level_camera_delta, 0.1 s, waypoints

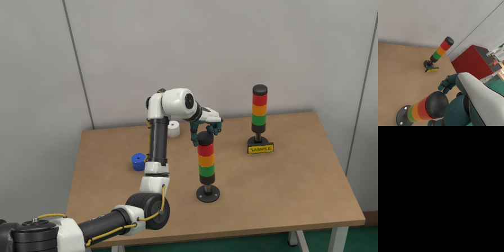R -6 936 1145, 1 100 0, 73 0 68, 64, tips 15 7 125, 24 86 126, 7 86 125, -10 40 66, -22 39 59. Base. Camera 2021, -4 61 79, 100 6 0

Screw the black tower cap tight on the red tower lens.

R500499500500441501493t500503500i500496500m500495500r500500499l500500500 B500500500
